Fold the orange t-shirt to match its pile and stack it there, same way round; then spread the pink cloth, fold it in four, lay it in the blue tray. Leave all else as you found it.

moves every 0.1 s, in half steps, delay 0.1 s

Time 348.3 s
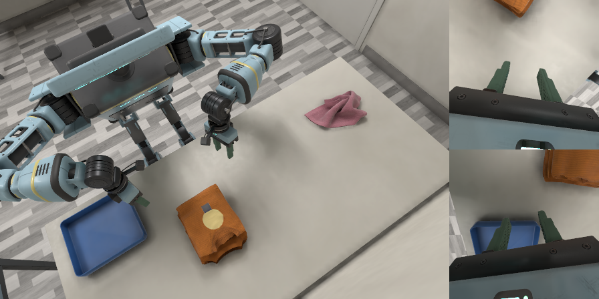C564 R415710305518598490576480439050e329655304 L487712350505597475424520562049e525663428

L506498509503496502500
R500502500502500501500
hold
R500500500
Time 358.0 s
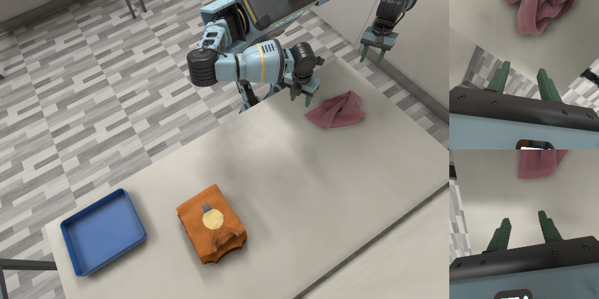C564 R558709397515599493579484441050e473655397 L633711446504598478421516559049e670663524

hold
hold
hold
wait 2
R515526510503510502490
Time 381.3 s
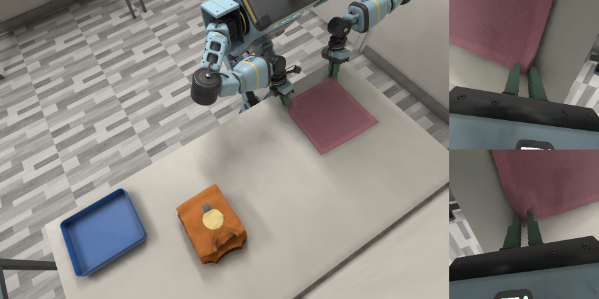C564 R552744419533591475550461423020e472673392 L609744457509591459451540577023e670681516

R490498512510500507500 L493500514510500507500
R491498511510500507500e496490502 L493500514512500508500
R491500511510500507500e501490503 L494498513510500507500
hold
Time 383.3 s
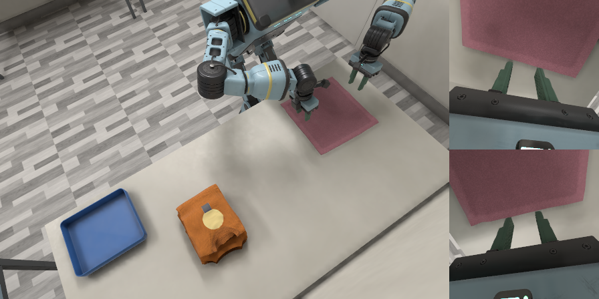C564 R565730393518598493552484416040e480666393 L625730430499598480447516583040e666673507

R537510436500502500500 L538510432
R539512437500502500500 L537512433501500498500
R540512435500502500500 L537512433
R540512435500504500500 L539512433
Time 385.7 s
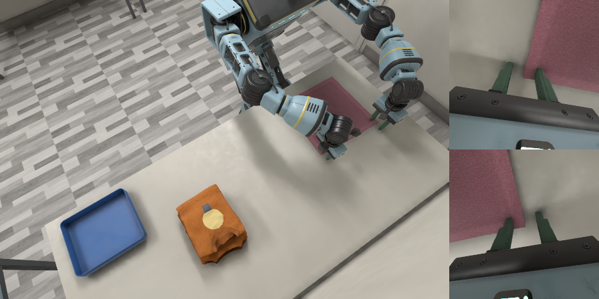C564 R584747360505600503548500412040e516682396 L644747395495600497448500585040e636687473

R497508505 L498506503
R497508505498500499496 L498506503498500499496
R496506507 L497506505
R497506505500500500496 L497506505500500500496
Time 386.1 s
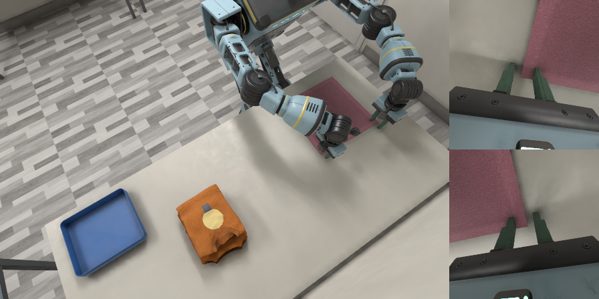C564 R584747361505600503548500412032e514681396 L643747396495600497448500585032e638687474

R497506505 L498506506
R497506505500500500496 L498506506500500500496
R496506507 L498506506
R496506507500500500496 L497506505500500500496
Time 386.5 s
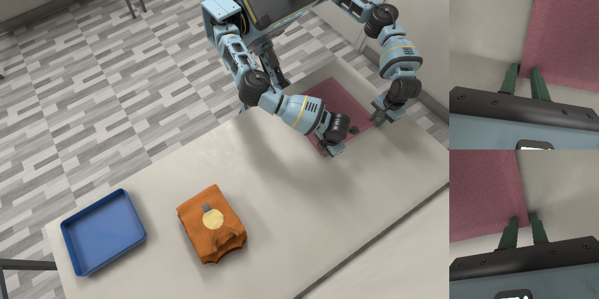C564 R583747362505600503548500412024e513681395 L643747397495600497448500585024e640686475

R497506505 L497506505
R497506505500500500496 L497506505500500500496
R497506505 L497506505
R498506503500500500496 L498506503500500500496
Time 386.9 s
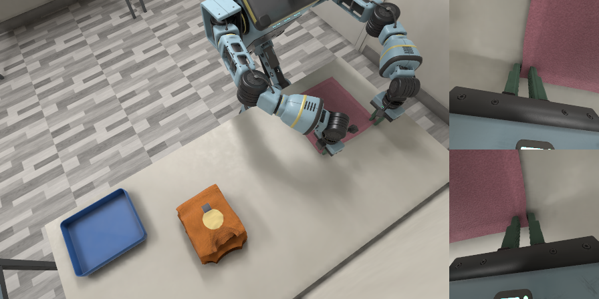C564 R582747363505600503548500412016e511681395 L642747398495600497448500585016e641686476

hold
R498506499500500500496 L500506500500500500496
hold
R498506499500500500497 L500506500500500500497
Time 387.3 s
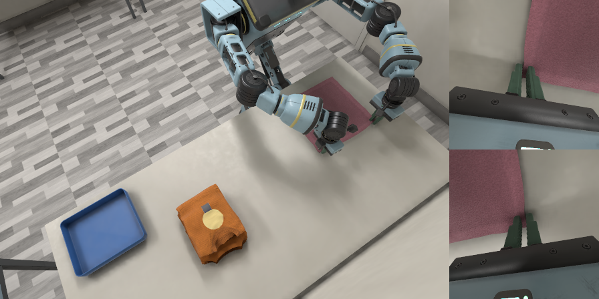C564 R582747364505600503548500412010e511680395 L642747399495600497448500585009e642686477

R498506499500500500495 L500506500500500500495
hold
R498506499
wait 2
R498504499 L500504500
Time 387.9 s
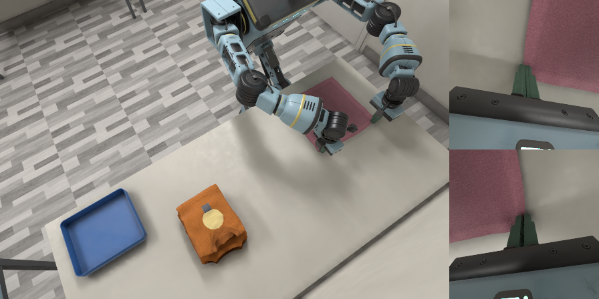C564 R582746364505600503548500412004e511680394 L642747399495600497448500585000e642686477

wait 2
L501498498502500501500
L504490498505500503500
L504486498506500502500
L502486497506500502500
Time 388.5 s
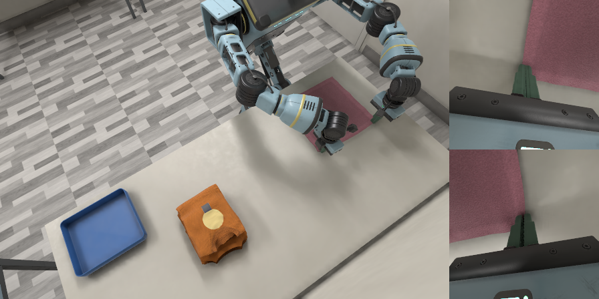C564 R582746364505600503548500412004e511680394 L642746399494600499448498585000e641686476

L501490498
hold
hold
hold
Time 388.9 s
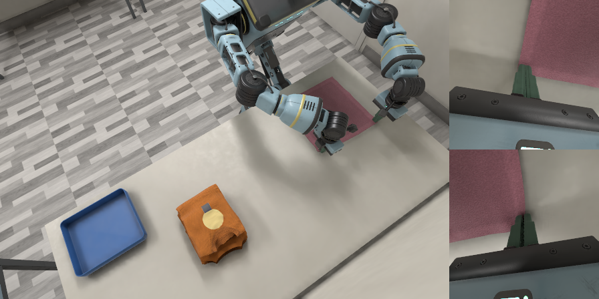C564 R582746364505600503548500412004e511680394 L642744398493600502448495585000e638685474

L502500494500500500540
L503500492500500500540
L503500492500500500540
L506500494500500500534
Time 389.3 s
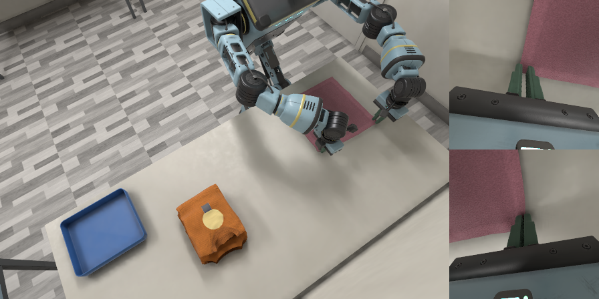C564 R582746364505600503548500412004e511680394 L642744398493600502448495585016e636685473

L503500495
hold
hold
hold
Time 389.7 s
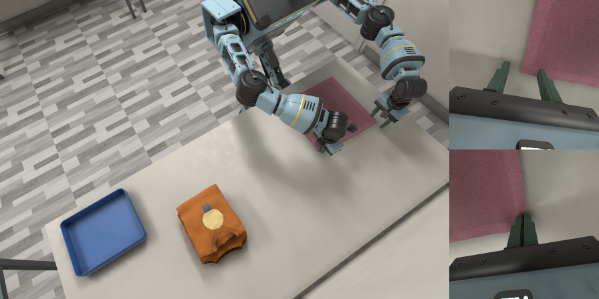C564 R582746364505600503548500412004e511680394 L643743397493600502448495585050e634685472

L501508498
L499516497
L498520499
L498518499
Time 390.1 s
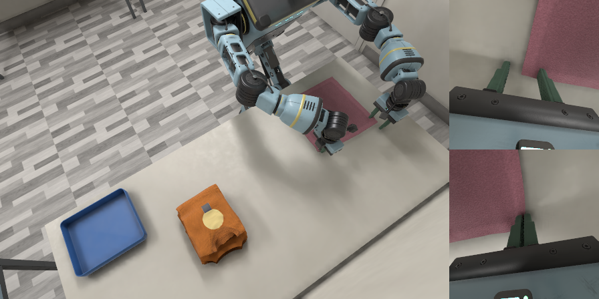C564 R582746364505600503548500412004e511680394 L643746396493600502448495585050e634686471

hold
L499504497
hold
hold
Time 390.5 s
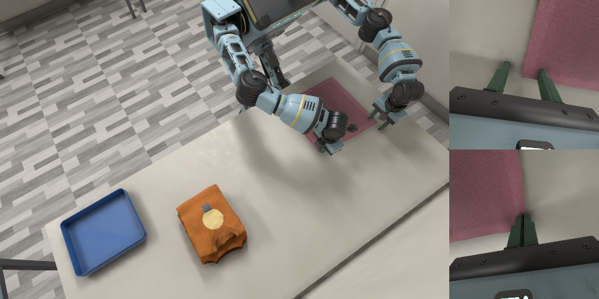C564 R582746364505600503548500412004e511680394 L643747396493600502448495585050e633687471

L499504502500500500495
L497504505
L496504507500500500495
L497504505500500500495
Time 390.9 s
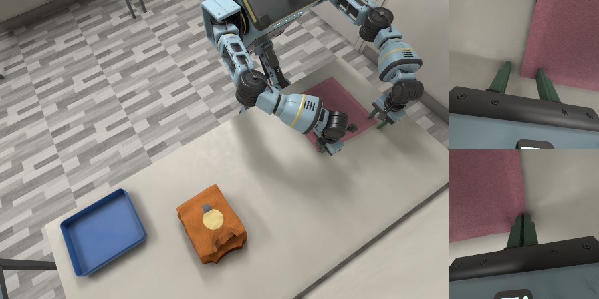C564 R582746364505600503548500412004e511680394 L642747397493600502448495585045e634687472

L497504505e512492508
L497504505500500500495
L496504507
L496504507500498500495
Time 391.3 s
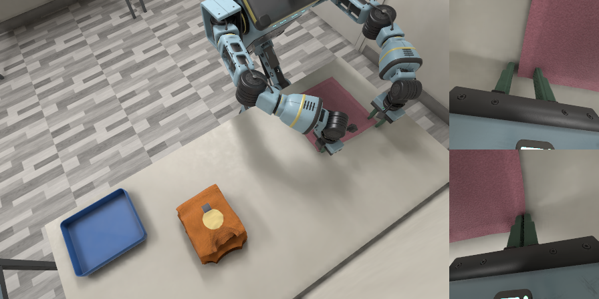C564 R582746364505600503548500412004e511680394 L642747398493600502448495585035e637686473

L497504505
L497504505499500502495
L496504507
L496504507500500500495
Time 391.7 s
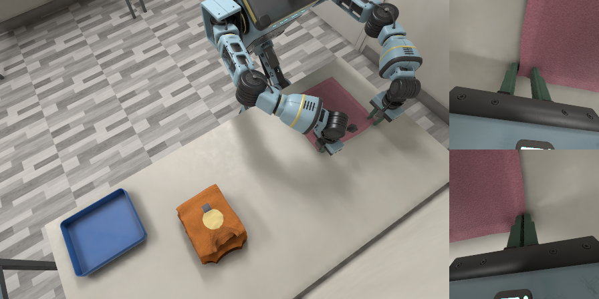C564 R582746364505600503548500412004e511680394 L641747400493600501448495585025e639686475

L496504507
L498506506500500500495
hold
L502504501500500500495
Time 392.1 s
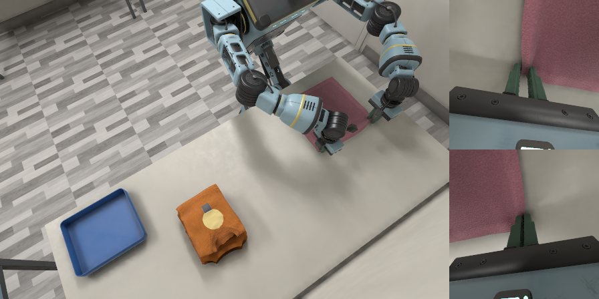C564 R582746364505600503548500412003e511680394 L640747401493600501448495585015e642685477

hold
L500506500502500501497
hold
L500506500501500498497
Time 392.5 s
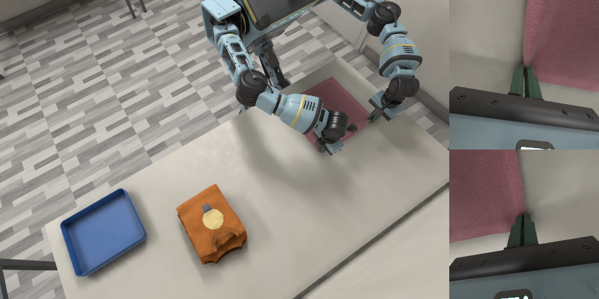C564 R582746364505600503548500412003e511680394 L640747401492600502448494585005e642686477

hold
hold
R498488503499498502500 L498486503497502498500
R493468510e489474498 L495466508491504496500
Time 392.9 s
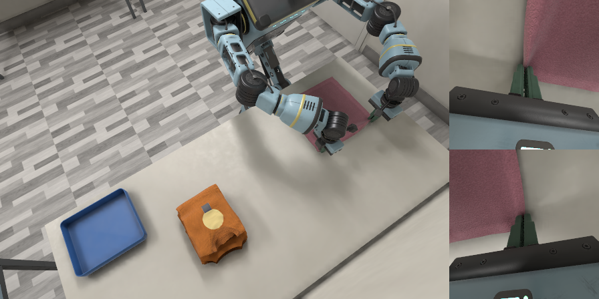C564 R582746364505600503548500412003e511680394 L640747401493600502448495585004e642685476

R489458517498498499500e476464496 L492456516491502496500
R487458523497498498500 L490458522493502496500
R485462523495500497500 L487462523493502496500
R485466523495500497500 L486464525493500496500
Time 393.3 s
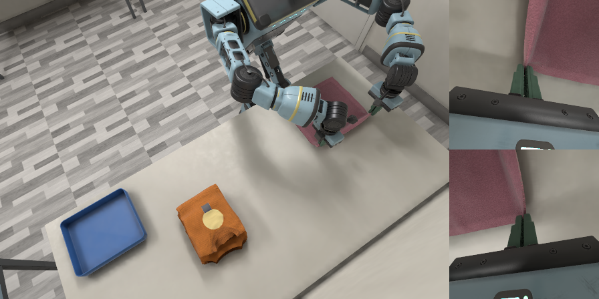C564 R580738368506600500549498413003e506674394 L638738405497600495449502586004e649680483

R486464525493500496500 L485462526493500496500
R485464526492500497500 L485464526494500498500
R481466528492500497500 L484468528494500498500
R480470530492500497500 L483470530493500496500e521476530
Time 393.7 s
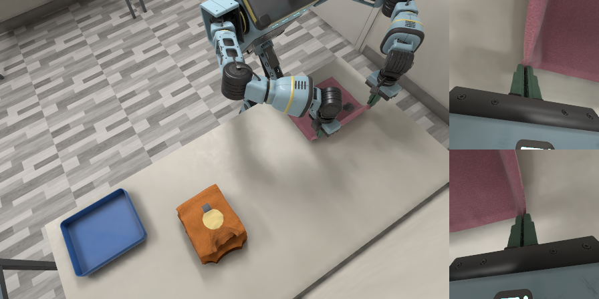C564 R577730374509599495549491413003e498668393 L635730410499600490449508586004e655675489

R479474532493500496500 L482474531492500495500e521474530
R481474533493500496500 L482476534492500495500
R481474533492500497500 L482476534493500496500
R480476535491500496500 L481476533493500496500
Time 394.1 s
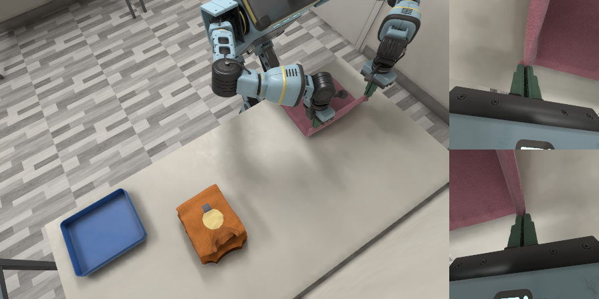C564 R573724381512599489549484414003e490664393 L631724418503599484450516585004e659670496

R478482533492500495500e468478505 L480480535492500495500
R477490535493500496500 L479488536492500495500
R478498538492500497500 L479498539493500496500
R476504540492500497500 L479504539493502496500
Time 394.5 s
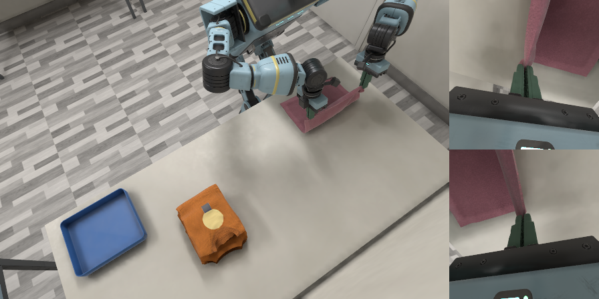C564 R568720389516597483548477415003e484659394 L626721425507597478450523584004e662667502

R478504538493500496500 L478504538491500496500
R476506540493500496500 L476506540492500497500
R476510537492500497500 L479510539495500497500e508494520
R479516536494500498500 L481516536495500497500
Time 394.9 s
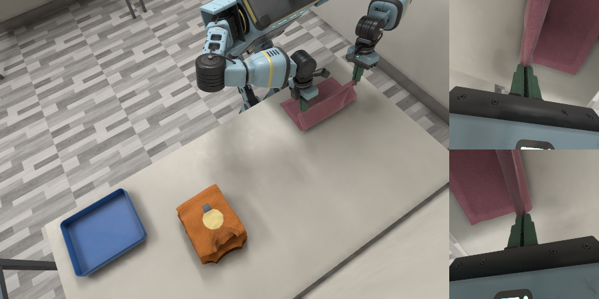C564 R563722398519595477547471417003e478659395 L621722434510596472451529582004e665667507

R480522535497500498500e490500501 L480520535495500497500
R479526532497500498500e494500501 L481526533
R479526532 L481528533498500499500
R480528535498500499500 L481528533497500498500
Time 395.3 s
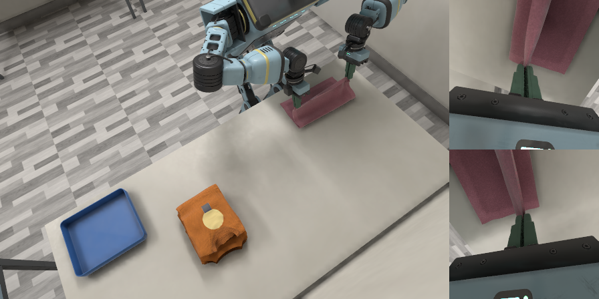C564 R559727405521594474547467418003e476659395 L617727441512594469452532581004e666667510

R481530533 L484530532
R480532530 L484532532
R481532528 L483532530
R484530528 L485530526
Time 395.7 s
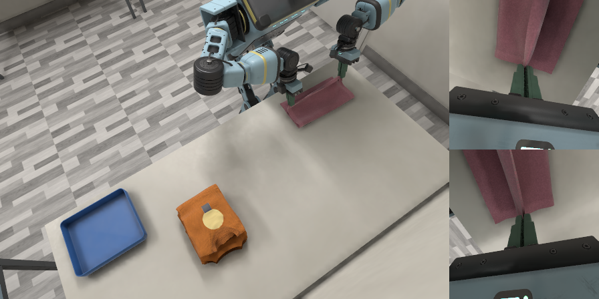C564 R555733412522594473546466418003e476662394 L613733448513594468452534581004e667671511

R491520518 L492520516
hold
L500500500
L500498500
hold
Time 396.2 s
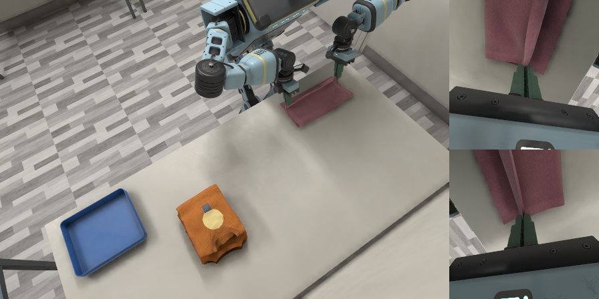C564 R553737415522594473546466418003e477664393 L611737451513594468452534581004e668673511

hold
R495506508 L497506508502500501500
R489512517502500501500 L493512514
R488514518503500502500e504500501 L491514518502500501500
R490514519502500504500 L491514518504500501500e501500498
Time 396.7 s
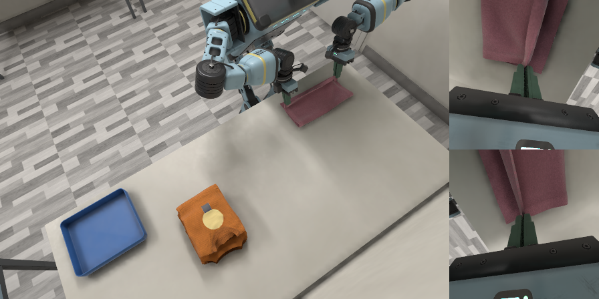C564 R552738417521594474547467418003e477665393 L610738453512594469452533581004e668674511

R491514518 L492516516
R490516515502500501500 L493518514502500501500
R490520515 L493520514
R494518513 L494516513
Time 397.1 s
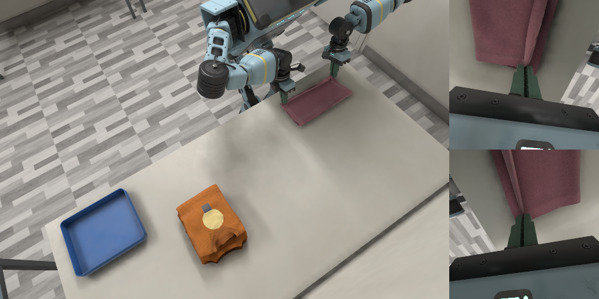C564 R550741421520595475547469418003e479665393 L608742456511595471451531582004e668675510

R497510508 L496510507
L499504502
hold
hold
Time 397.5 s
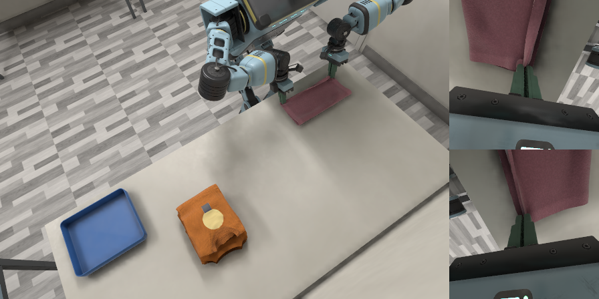C564 R549744423520595476547469417003e480667392 L607744458511595471451531582004e668677510

R498502503503500502532 L498500506502500501530
R493502507505500503500 L496500509505500503500
R492500509505500503500 L493500510505500503500
R493498510505500503500 L493500510505500503500
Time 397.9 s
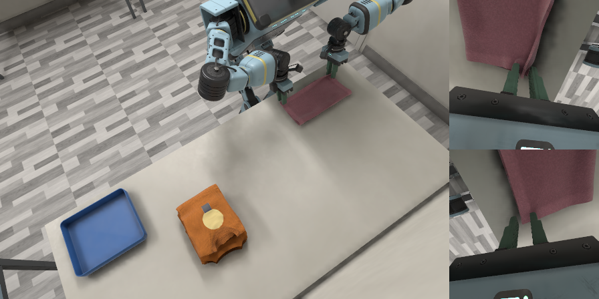C564 R548744424518596478548472417030e479667392 L607744459510596473451528582026e668677510

R495500508507500504500 L495500511506500502500
R495500508507500504500 L495500511508500503500
R493500510506500502500 L493500510507500504500
R495500508506500502500 L493500510505500503500
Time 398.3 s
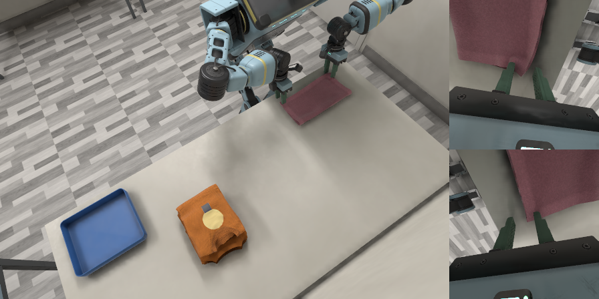C564 R547744426516597482548477416035e479667393 L605744462507597478450523584034e668677510

R497500505
R499500502 L499500502
hold
hold
R497480498508508503500 L502480504506488506500
